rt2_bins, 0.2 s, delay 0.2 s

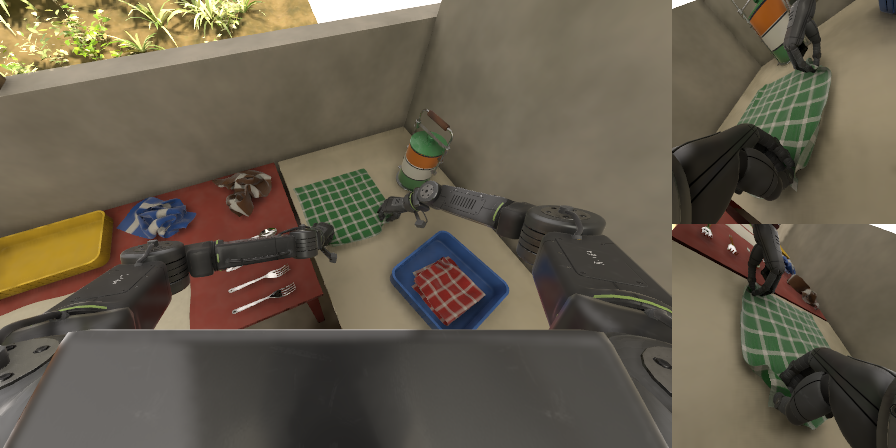R 533 -183 811, 0 1 -100, 38 92 1, 0, tips 14 37 101, 19 51 104, 5 48 103, -8 35 48, -18 34 43. L 445 31 811, 1 -1 -100, -92 38 -1, 0, tips 14 -39 100, 19 -49 104, 5 -48 103, -8 -35 48, -18 -34 43. Base. Head 0 60. Camera 119 0 1497, 50 0 -87, 0 -100 0

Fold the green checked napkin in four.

0 128 129 128 128 128 128 254 128 128 128 128 128 128 128 128 128 128 128 128 128 128 128 129 128 127 128 128 128 254 128 128 128 128 129 128 128 128 128 128 128 128 128 128 128 128 128 128 128 128
